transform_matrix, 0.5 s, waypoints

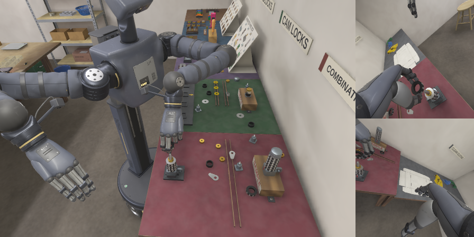R 330 -500 273, 0 0 -100, 100 9 0, 96, tips 15 -12 123, 21 106 124, 4 106 125, -13 107 122, -28 104 102. L 405 -201 187, 0 0 -100, -49 87 0, 32, tips 15 -24 124, 24 -72 125, 7 -72 125, -10 -42 56, -22 -42 51. Camera 759 -568 753, -48 58 -66, 79 60 -5
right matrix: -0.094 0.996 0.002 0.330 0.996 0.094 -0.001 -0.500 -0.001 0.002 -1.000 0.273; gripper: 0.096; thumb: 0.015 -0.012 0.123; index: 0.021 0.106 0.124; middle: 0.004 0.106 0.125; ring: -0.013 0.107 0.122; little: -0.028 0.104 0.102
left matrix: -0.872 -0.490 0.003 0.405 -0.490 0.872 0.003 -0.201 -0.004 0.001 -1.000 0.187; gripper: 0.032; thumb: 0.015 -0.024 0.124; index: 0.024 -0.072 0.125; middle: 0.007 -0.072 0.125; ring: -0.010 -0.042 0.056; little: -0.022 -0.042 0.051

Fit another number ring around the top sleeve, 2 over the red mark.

left matrix: -0.893 -0.451 0.003 0.404 -0.451 0.893 0.002 -0.199 -0.004 0.001 -1.000 0.163; gripper: 0.017; thumb: 0.017 -0.032 0.123; index: 0.023 -0.067 0.124; middle: 0.006 -0.068 0.124; ring: -0.011 -0.043 0.056
